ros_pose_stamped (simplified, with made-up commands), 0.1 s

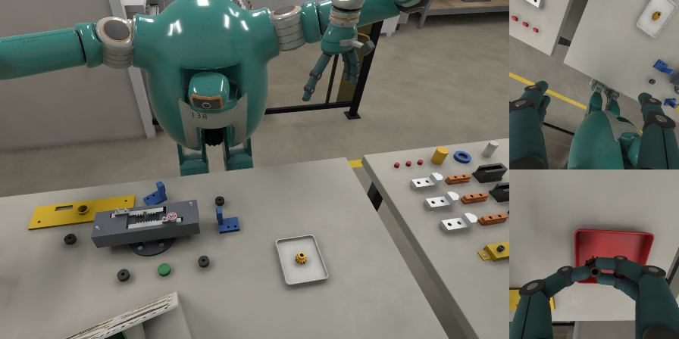R 467 -607 921, 1 -4 -100, 9 -99 4, 7, tips 0 -14 129, 12 10 131, -12 10 131. L 300 270 1152, 1 0 -100, 42 -91 1, 126, tips 0 75 145, 12 -74 147, -12 -74 147. Base. Camera 939 -50 1548, -69 15 -70, 20 98 2
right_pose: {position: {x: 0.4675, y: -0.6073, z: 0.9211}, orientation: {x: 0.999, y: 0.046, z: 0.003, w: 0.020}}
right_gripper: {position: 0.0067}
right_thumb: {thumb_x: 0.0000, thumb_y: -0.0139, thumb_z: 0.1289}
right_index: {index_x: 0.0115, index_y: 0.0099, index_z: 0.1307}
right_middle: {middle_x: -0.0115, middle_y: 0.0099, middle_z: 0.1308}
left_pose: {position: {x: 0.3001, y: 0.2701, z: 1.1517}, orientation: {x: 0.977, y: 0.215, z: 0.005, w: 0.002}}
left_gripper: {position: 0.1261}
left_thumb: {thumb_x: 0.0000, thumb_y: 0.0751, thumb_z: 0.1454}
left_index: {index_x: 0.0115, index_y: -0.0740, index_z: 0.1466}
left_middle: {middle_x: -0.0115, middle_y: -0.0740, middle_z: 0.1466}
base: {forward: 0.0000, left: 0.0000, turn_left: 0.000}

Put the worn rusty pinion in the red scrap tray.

right_pose: {position: {x: 0.4699, y: -0.6287, z: 0.9101}, orientation: {x: 1.000, y: 0.007, z: 0.002, w: 0.020}}
right_gripper: {position: 0.0000}
right_thumb: {thumb_x: 0.0000, thumb_y: -0.0117, thumb_z: 0.1277}
right_index: {index_x: 0.0115, index_y: 0.0070, index_z: 0.1289}
right_middle: {middle_x: -0.0115, middle_y: 0.0070, middle_z: 0.1289}
left_pose: {position: {x: 0.2999, y: 0.2703, z: 1.1519}, orientation: {x: 0.977, y: 0.215, z: 0.005, w: 0.002}}
